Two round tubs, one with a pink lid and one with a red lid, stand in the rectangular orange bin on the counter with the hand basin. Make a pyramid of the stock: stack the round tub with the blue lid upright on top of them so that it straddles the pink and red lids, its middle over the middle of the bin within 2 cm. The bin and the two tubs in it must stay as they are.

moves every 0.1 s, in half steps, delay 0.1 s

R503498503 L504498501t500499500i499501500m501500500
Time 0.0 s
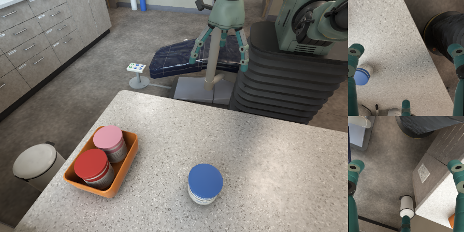C548 R545559462500600500472500404142t500418647i571541647m429541647e574508526 L533569372500600500528500596142t500582647i571459647m429459647e586511326

L502500494500500503500t500495500i496503500m504503500
L503502481498498506500i496502500m504503500
L502510454495496512500t500495500i496502500m504502500
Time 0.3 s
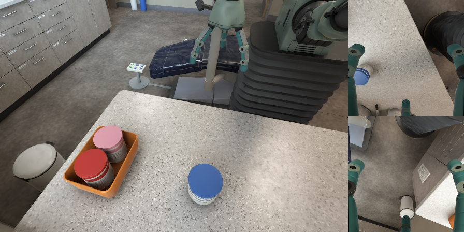C548 R545559462500600500472500404142t500418647i571541647m429541647e574508526 L533569371500600500528500596142t500580647i569460647m431460647e586511325

L503518426493492518500t500498500i499500500m501500500
L502528396493492520500t500491502i487508503m513507503
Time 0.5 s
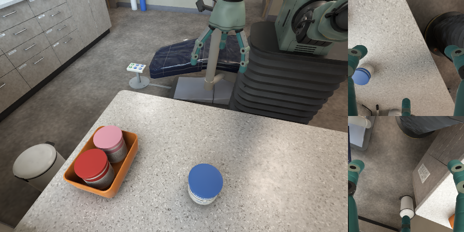C548 R545559462501600500472500404142t500418647i571541647m429541647e574508526 L533569369498600499527501596137t500577647i567462647m433462647e588513324

L501534377492492522500t500499500i499501500m501501500
L500538362492492522500t500490502i485509503m515509503
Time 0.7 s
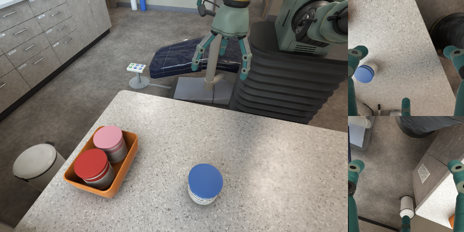C548 R545559462501600499472500404142t500418647i571541647m429541647e574508526 L532571363493600498525504597132t500574647i564463647m436463647e592517320

L500540360489490522500t500503499i502499499m498499499
L500544357489490522500i505497498m495497498
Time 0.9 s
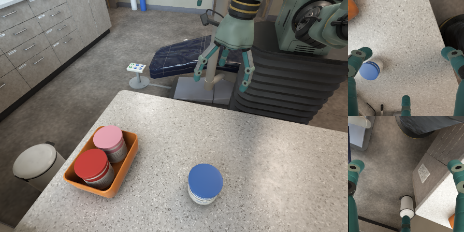C548 R545559462501600500472500404142t500418647i571541647m429541647e574508526 L532573355489599497523506597125t500572648i561465648m439465648e598522316

R503498503 L497546357489490522500
L495550356489490522500
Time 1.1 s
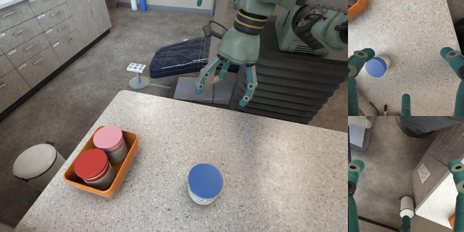C548 R545559462501600500472500404142t500418647i571541647m429541647e574508526 L531576345483598495521509597119t500571648i557467649m443467649e604526313

L494554357490492523500
L491560360490490523500
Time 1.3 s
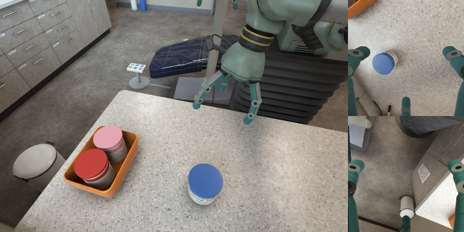C548 R545559462501600499472500404142t500418647i571541647m429541647e574508526 L530581332476597491517513598132t500574647i564463647m436463647e610528312

L487566365490492523500e540544487
L483572379490490523500
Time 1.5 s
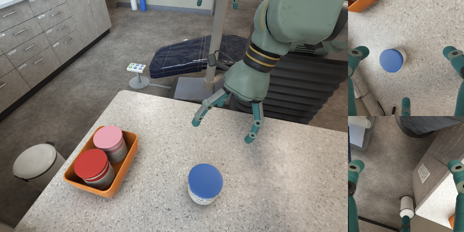C548 R545559462501600499472500404142t500418647i571541647m429541647e574508526 L529585321471595489514516598133t500574647i564463647m436463647e615531311

L478574397490490523500
L479566424490490521500
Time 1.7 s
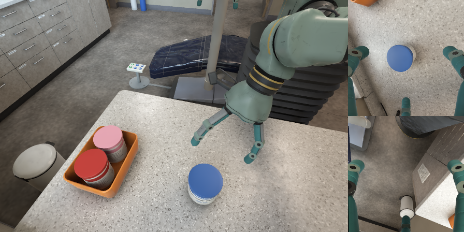C548 R545559462501600499472500404142t500418647i571541647m429541647e574508526 L528591311466593486511519598133t500574647i564463647m435463647e618534310

L481554452491492519500
L487536475
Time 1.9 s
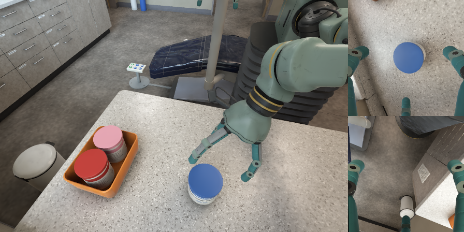C548 R545559462501600500472500404142t500418647i571541647m429541647e574508526 L525596304461590483507521597133t500574647i564463647m435463647e619537309

hold
hold
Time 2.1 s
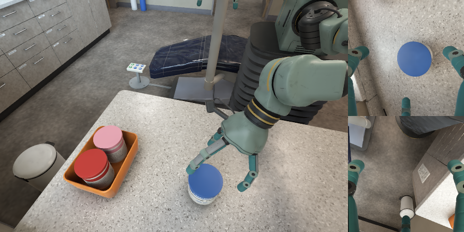C548 R545559462501600500472500404142t500418647i571541647m429541647e574508526 L524600301457588481504523597133t500574647i564463647m435463647e619539309

hold
L503498500499500502500
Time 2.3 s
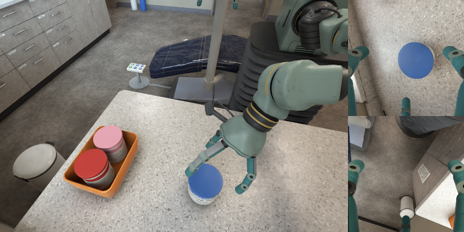C548 R545559462501600500472500404142t500418647i571541647m429541647e574508526 L523601300456588480504524597133t500574647i564463647m435463647e619539309

hold
hold
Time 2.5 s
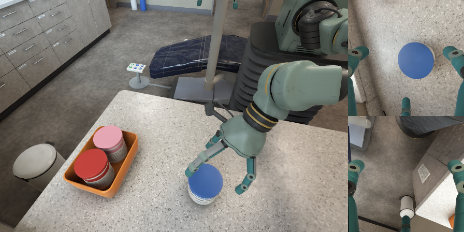C548 R545559462501600500472500404142t500418647i571541647m429541647e574508526 L523601300456588480504524597133t500574647i564463647m435463647e619539309

L502498501
L502506501
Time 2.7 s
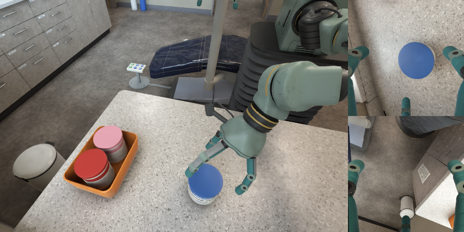C548 R545559462501600500472500404142t500418647i571541647m429541647e574508526 L523601300456587480503524597133t500574647i564463647m435463647e619540309

L499520502
L497544500
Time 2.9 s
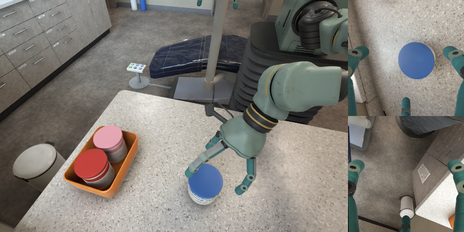C548 R545559462501600500472500404142t500418647i571541647m429541647e574508526 L523602300456587480503524597133t500574647i564463647m435463647e619540309

L493568499t500495500i496502500m504502500
L491588498t500494500i491505500m509505500
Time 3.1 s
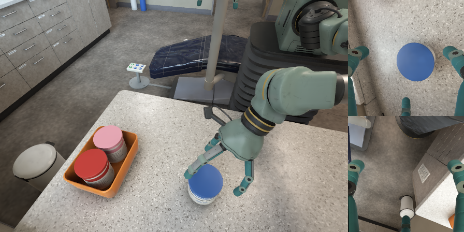C548 R545559462501600500472500404142t500418647i571541647m429541647e574508526 L523605300456587480504524597133t500574647i564463647m436463647e619540308

L490600496500498500500i496502500m504502500e465542491
L490600496i496502500m504502500e464540493
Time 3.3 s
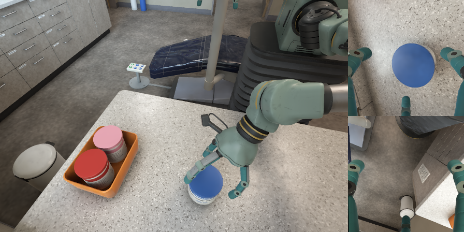C548 R545559462501600500472500404142t500418647i571541647m429541647e574508526 L522612300456587480503524597121t500569647i559466647m441466647e617542308

L491592498t500499500i497501500m503502500
L493572499t500499500m503502500
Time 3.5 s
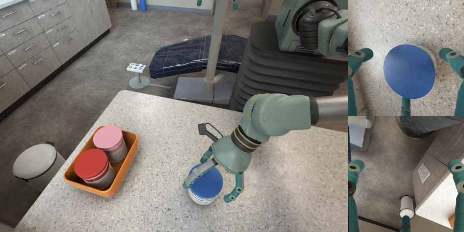C548 R545559462501600500472500404142t500418647i571541647m429541647e574508526 L521620299456587480503524597119t500568647i558467647m442466647e615545307

L497552500t500497500i498501500
L499530502t500499500i498501500m502501500
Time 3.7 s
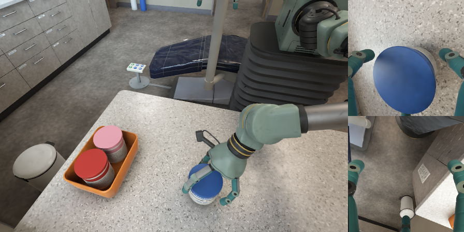C548 R545559462501600500472500404142t500418647i571541647m429541647e574508526 L520626299456588479503524597115t500568647i556467647m444468647e612547307

Lt500493501i490506501m510506501
Lt500498500i500501500m501500500
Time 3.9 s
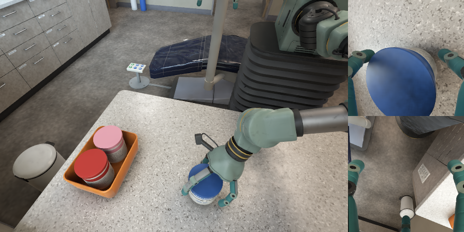C548 R545559462501600500472500404142t500418647i571541647m429541647e574508526 L520628299456587479503524597113t500566647i555468647m445468647e611548307

Lt500494500i493505500m508504500
Lt500486500i482510499m517510499
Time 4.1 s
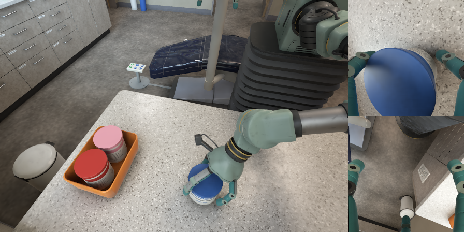C548 R545559462501600500472500404142t500418647i571541647m429541647e574508526 L520629299456587479503524597105t500563647i552470647m449470647e610548307

Lt500474498i467519495m532519495
Lt500473497i465520492m533519492
